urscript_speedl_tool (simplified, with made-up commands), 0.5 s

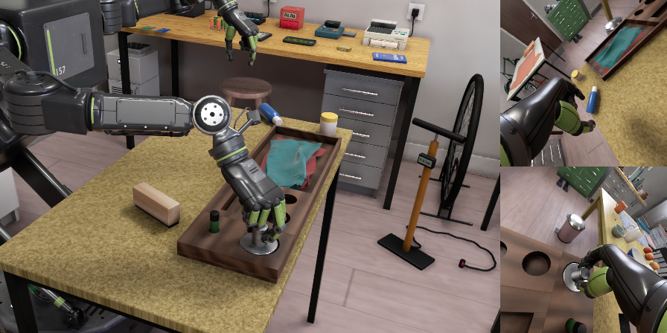R 45 514 694, -1 100 -4, 81 -1 -58, 20, tips 16 30 124, 23 65 125, 7 65 125, -10 43 56, -22 41 51. L -5 396 1350, 0 100 0, -86 0 51, 32, tips 15 -14 125, 15 -79 125, 6 -43 74, -10 -40 66, -21 -39 59. Base. Camera 574, 3 48 87, 100 -5 0

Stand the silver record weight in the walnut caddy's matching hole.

right: speedl(in_tool([0.002, -0.001, 0.011, 0.00, 0.00, 0.00]), a=5)
right: rq_move(174)
right: set_thumb([-0.009, -0.075, 0.029])
right: set_index([0.006, 0.049, 0.015])
right: set_middle([0.003, 0.043, 0.014])
right: set_ring([0.000, 0.000, 0.000])
right: set_little([0.000, 0.000, 0.000])
left: speedl(in_tool([0.000, 0.000, 0.000, 0.00, 0.00, 0.00]), a=5)
left: rq_move(169)
left: set_thumb([0.000, 0.000, 0.000])
left: set_index([0.000, 0.000, 0.000])
left: set_middle([0.000, 0.000, 0.000])
left: set_ring([0.000, 0.000, 0.000])
left: set_little([0.000, 0.000, 0.000])
set_base([0.000, 0.000, 0.000])
